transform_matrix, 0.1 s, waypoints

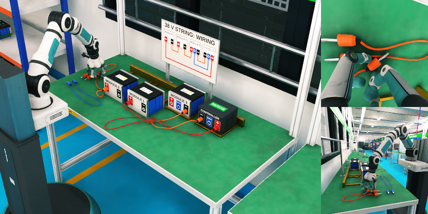R 652 284 18, 22 12 -97, 70 -71 7, 35, tips 0 -24 145, -18 8 92, 16 22 147, -15 21 147, -26 -8 108. Base. Camera -843 -1760 1394, 60 59 -54, 71 -71 1
matrix: 0.683 0.697 0.220 0.652 0.689 -0.714 0.122 0.284 0.242 0.068 -0.968 0.018; gripper: 0.035; thumb: 0.000 -0.024 0.145; index: -0.018 0.008 0.092; middle: 0.016 0.022 0.147; ring: -0.015 0.021 0.147; little: -0.026 -0.008 0.108
base: 0.000 0.000 0.000

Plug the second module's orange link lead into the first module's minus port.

matrix: 0.683 0.696 0.220 0.651 0.689 -0.714 0.121 0.283 0.242 0.069 -0.968 0.018; gripper: 0.036; thumb: 0.000 -0.020 0.146; middle: 0.013 0.019 0.147; ring: -0.015 0.021 0.145; little: -0.026 -0.008 0.109
